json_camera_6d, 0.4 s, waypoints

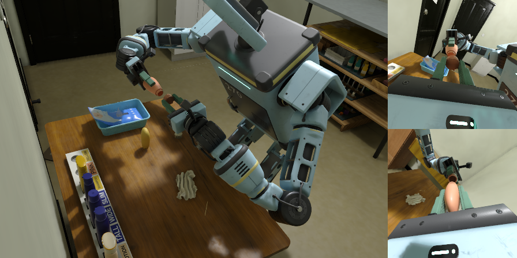R -136 -143 1110, 57 56 -60, -27 -56 -78, 30. L -75 -90 1048, -58 -54 61, 81 -47 35, 30. Base. Camera 1598, 7 -78 -62
{"right": {"position": [-0.136, -0.143, 1.110], "rotation": [0.775, -0.611, 0.162, -0.275, -0.556, -0.784], "gripper": 0.030}, "left": {"position": [-0.075, -0.090, 1.048], "rotation": [-0.098, -0.699, -0.709, 0.812, -0.468, 0.349], "gripper": 0.030}, "base": [0.000, 0.000, 0.000]}

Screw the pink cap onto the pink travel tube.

{"right": {"position": [-0.135, -0.145, 1.108], "rotation": [0.773, -0.607, 0.185, -0.277, -0.585, -0.762], "gripper": 0.029}, "left": {"position": [-0.075, -0.090, 1.048], "rotation": [-0.094, -0.700, -0.708, 0.813, -0.465, 0.351], "gripper": 0.000}, "base": [0.001, 0.001, 0.001]}
